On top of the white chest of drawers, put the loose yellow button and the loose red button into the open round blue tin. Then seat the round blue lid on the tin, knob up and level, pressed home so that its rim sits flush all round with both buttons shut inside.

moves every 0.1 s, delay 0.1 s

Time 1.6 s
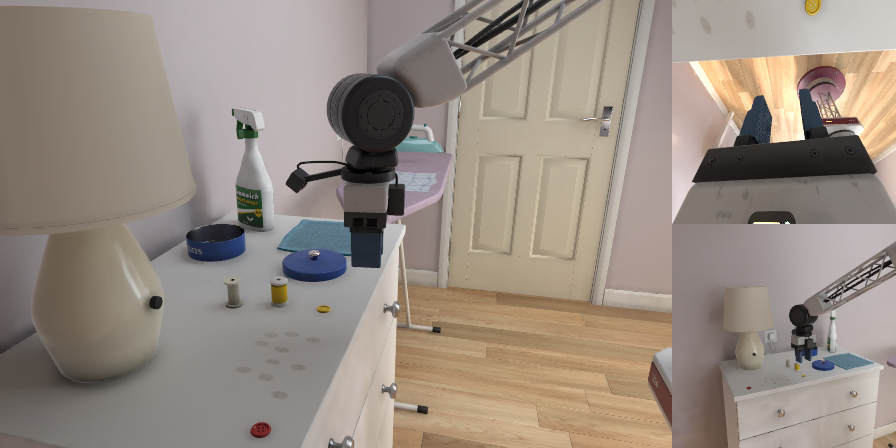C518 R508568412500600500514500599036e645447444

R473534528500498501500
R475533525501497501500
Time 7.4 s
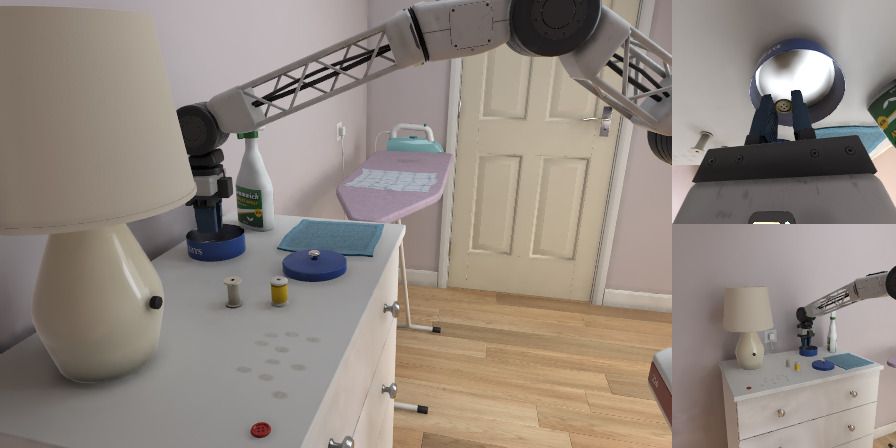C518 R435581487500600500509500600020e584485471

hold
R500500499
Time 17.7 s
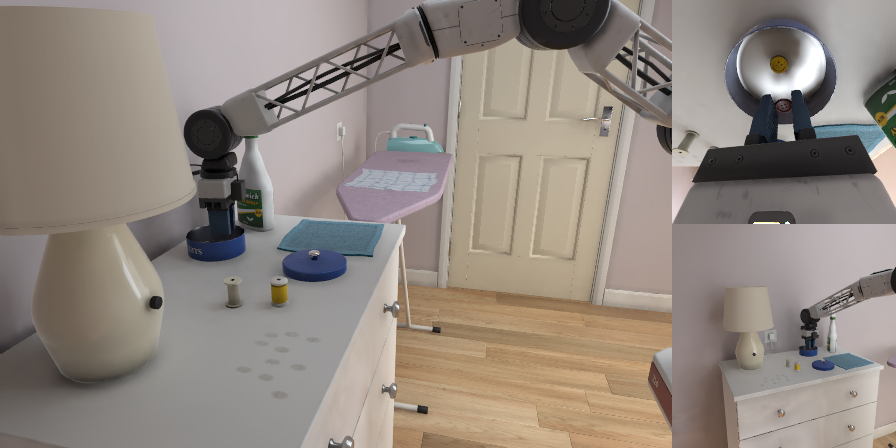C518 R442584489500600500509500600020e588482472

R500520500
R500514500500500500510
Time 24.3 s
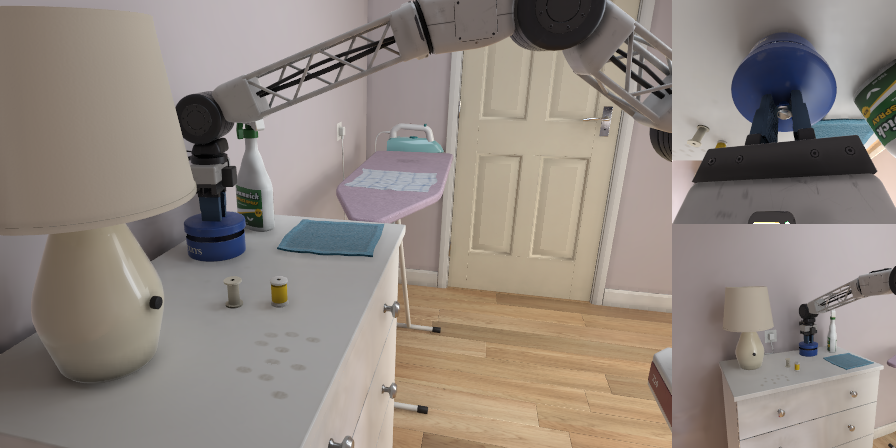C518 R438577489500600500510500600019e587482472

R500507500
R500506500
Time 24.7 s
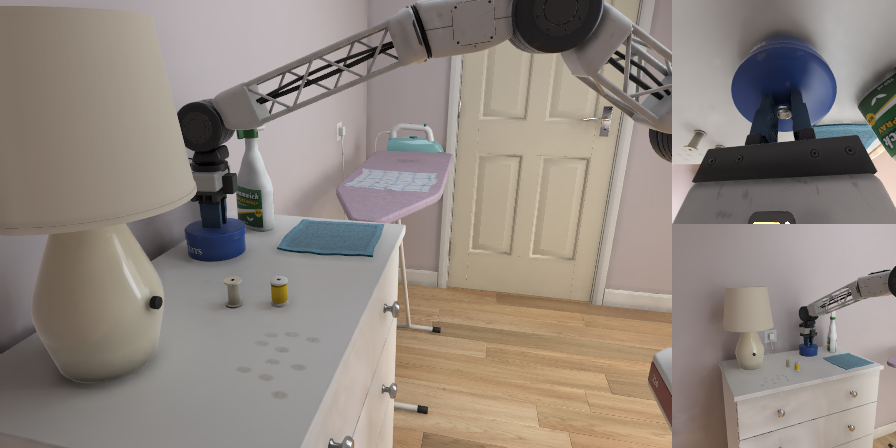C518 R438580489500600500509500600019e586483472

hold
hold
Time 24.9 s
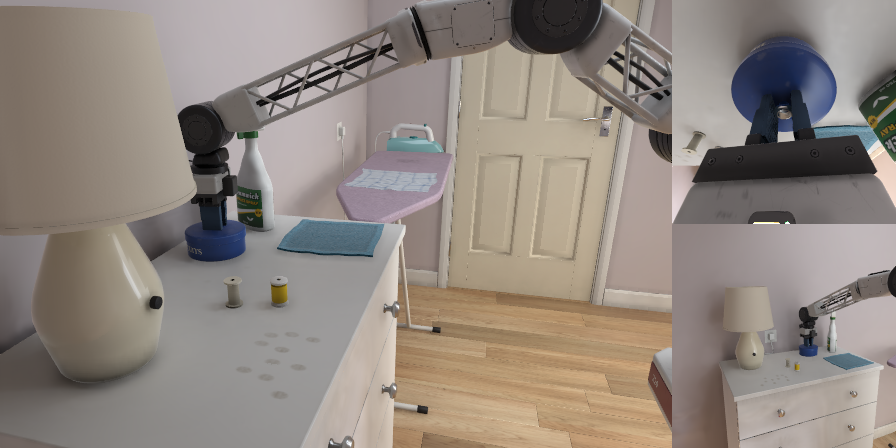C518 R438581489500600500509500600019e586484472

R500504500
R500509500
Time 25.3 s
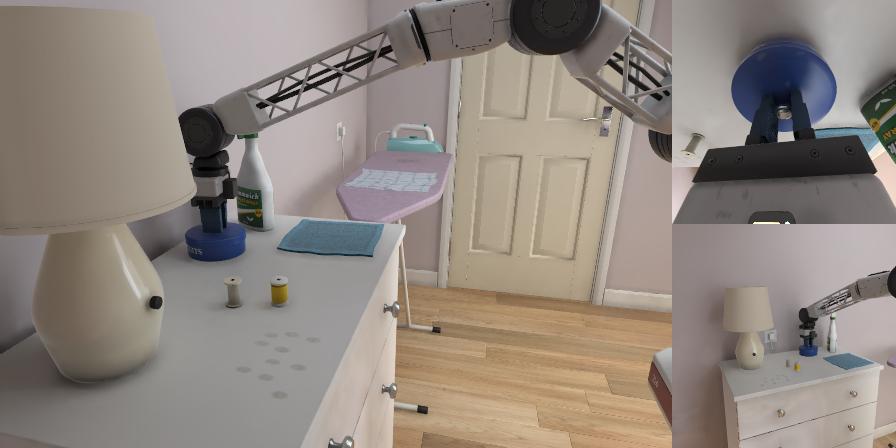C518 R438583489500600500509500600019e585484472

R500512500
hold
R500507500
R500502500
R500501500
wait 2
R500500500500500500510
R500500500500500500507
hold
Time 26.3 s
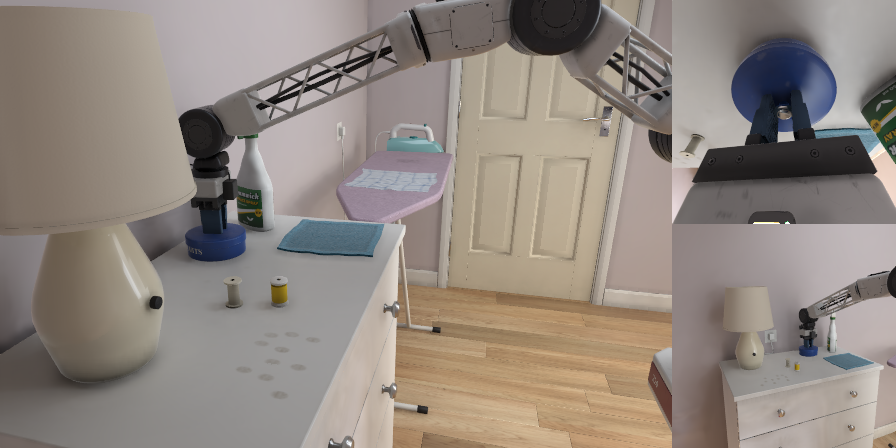C518 R438583489500600500509500600019e585484472

hold
hold
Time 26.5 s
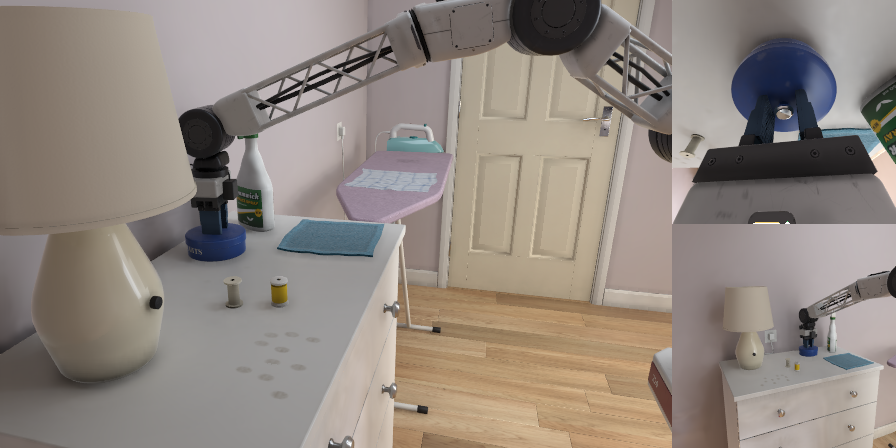C518 R438583489500600500509500600029e585484472

hold
R500494500
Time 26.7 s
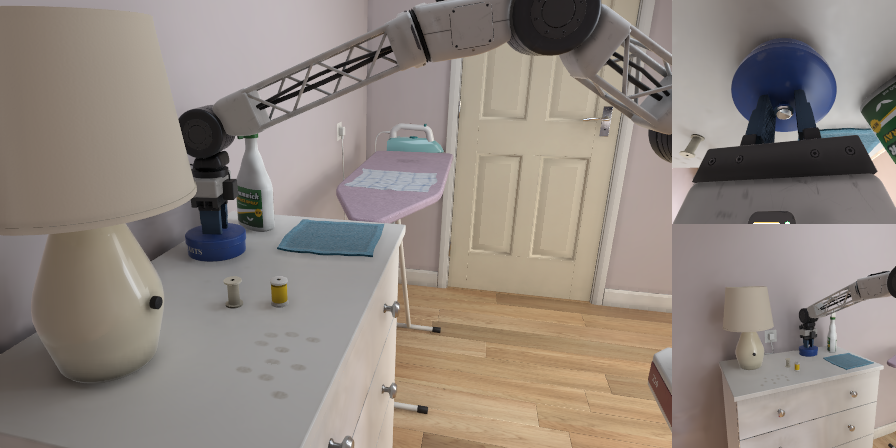C518 R438583489500600500509500600026e585484472

R500484500
R504471499500500500540
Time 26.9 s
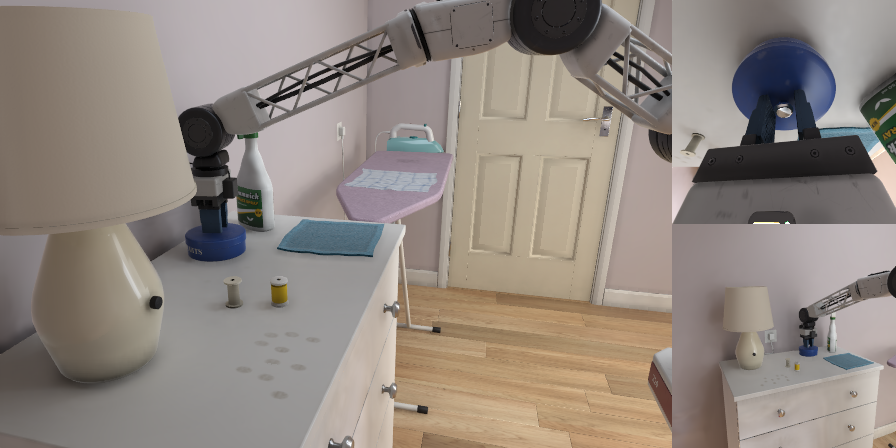C518 R438581489500600500509500600026e585484472

R512461498500500500540
R522458497500500500540
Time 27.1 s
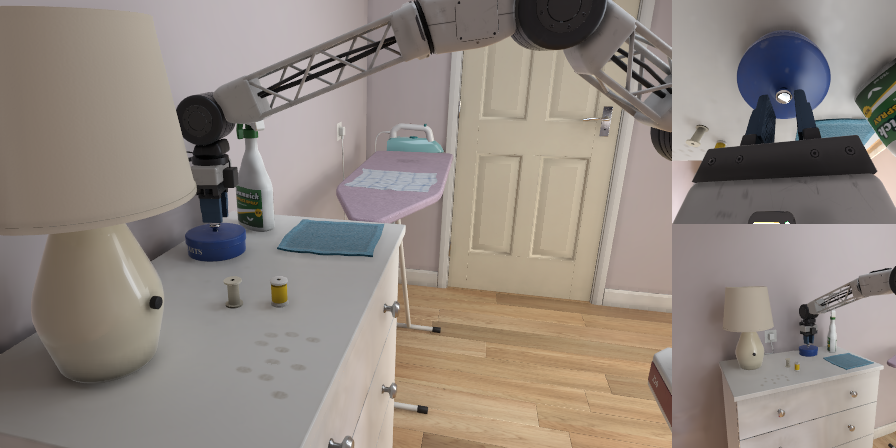C518 R439574489500600500509500600026e587482472

R534464496500500500540
R536475496500500500540
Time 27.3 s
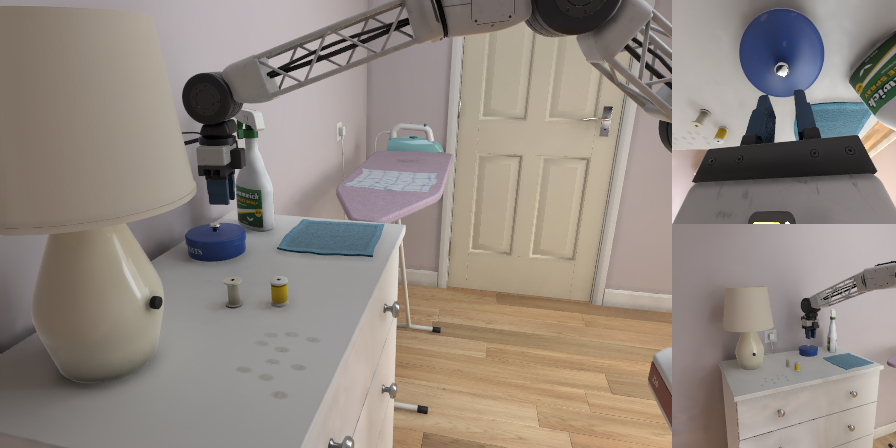C518 R444566488500600500509500600032e593477471

R529482496500500500540
R518491497500500499540
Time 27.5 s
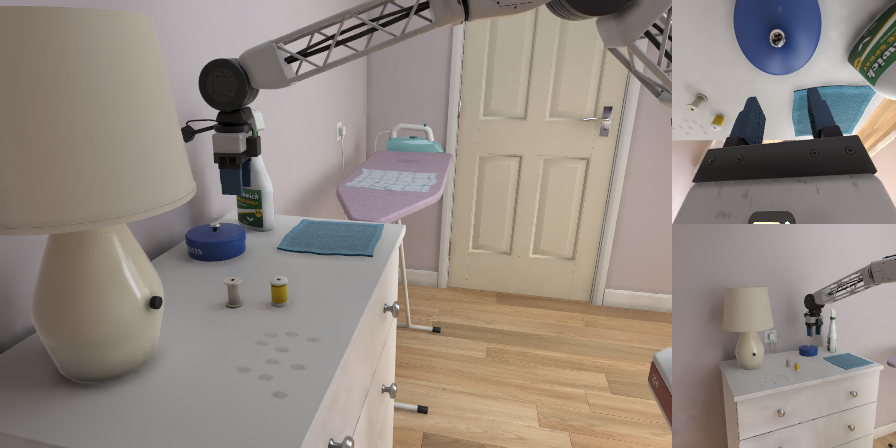C518 R452561488499600500509500600060e601470471

R507496499
hold
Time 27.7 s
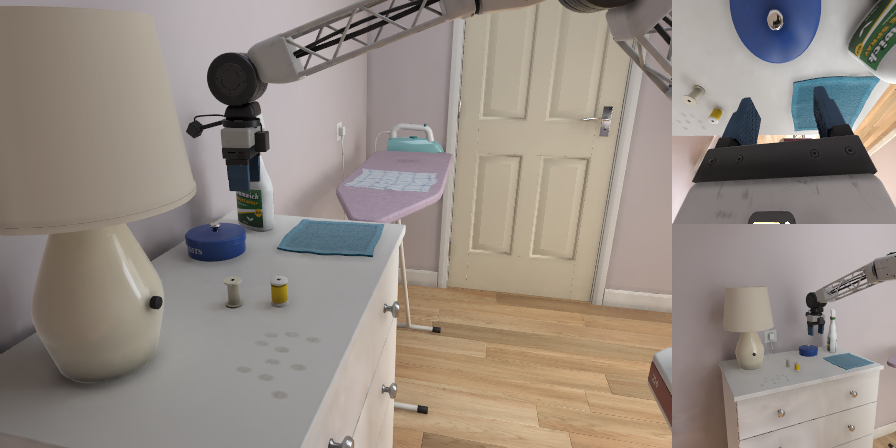C518 R455559487500600500509500600067e605467470

hold
R500500500
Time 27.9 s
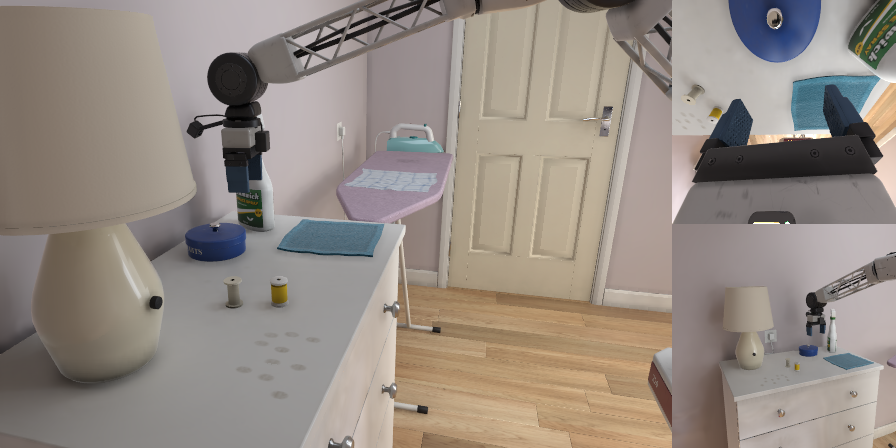C518 R455559487500600500509500600093e605467470

hold
hold
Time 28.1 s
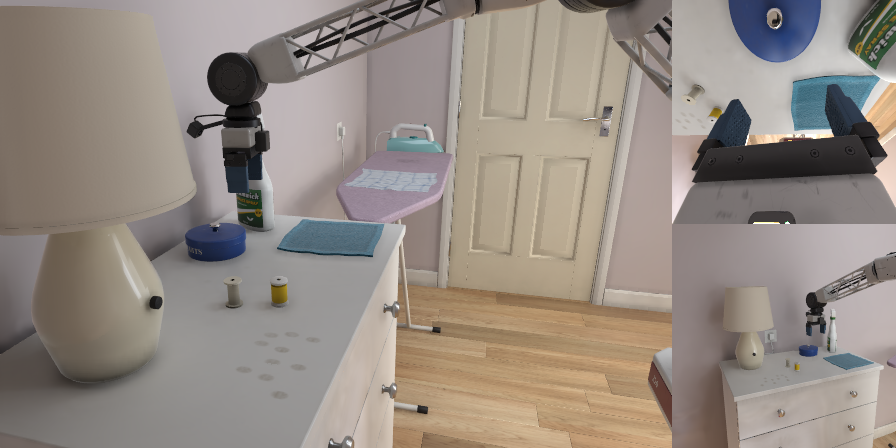C518 R455559487500600500509500600093e605467470

hold
hold
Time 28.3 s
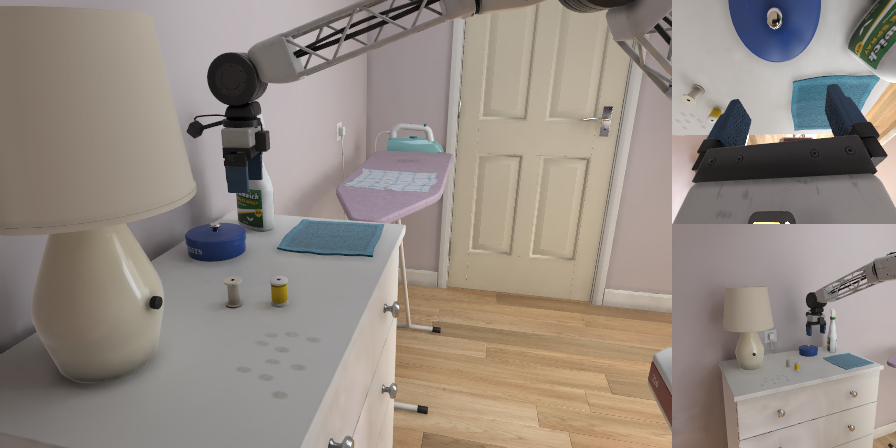C518 R455559487500600500509500600093e605467470

hold
hold
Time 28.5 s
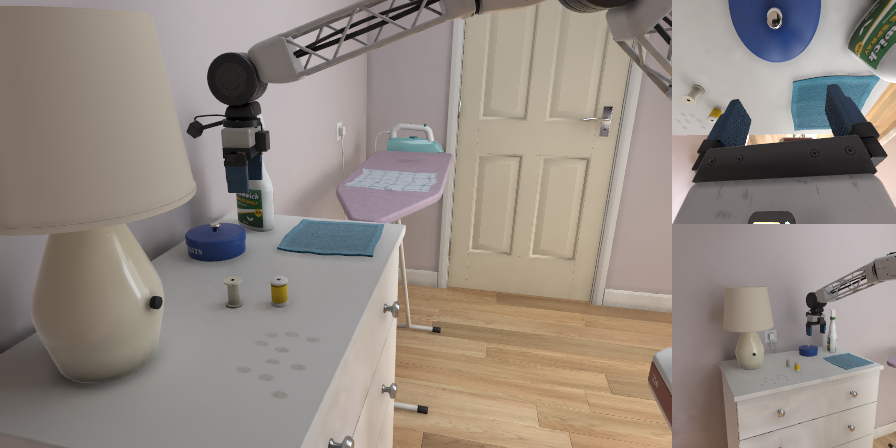C518 R455559487500600500509500600093e605467470

hold
hold
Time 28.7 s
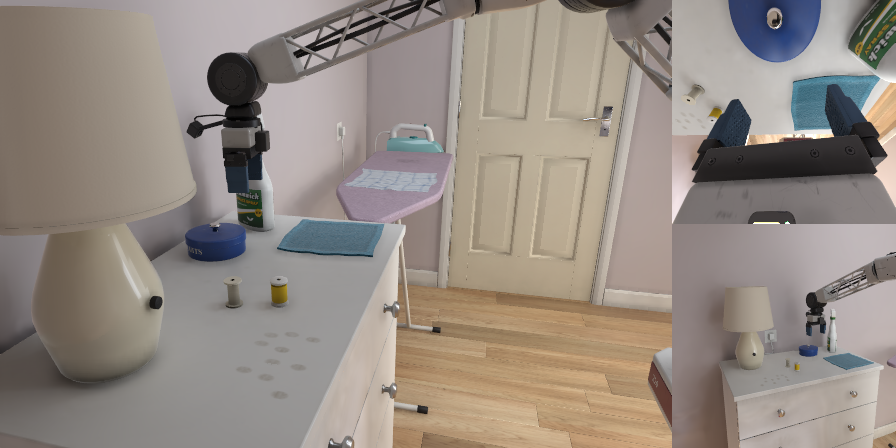C518 R455559487500600500509500600093e605467470

done
